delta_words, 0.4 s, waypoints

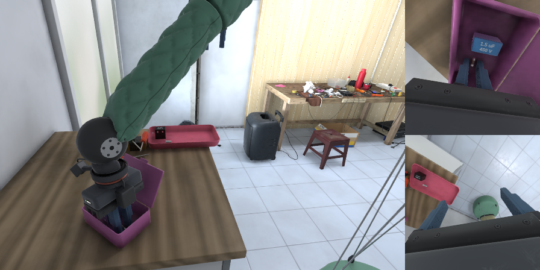R 53 98 1015, 0 100 0, 59 0 81, 110. L -160 416 361, 8 100 -5, 55 0 83, 16. Camera 434, 2 45 89, 100 -4 0

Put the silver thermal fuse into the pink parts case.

R right 0 L left 1 up 39
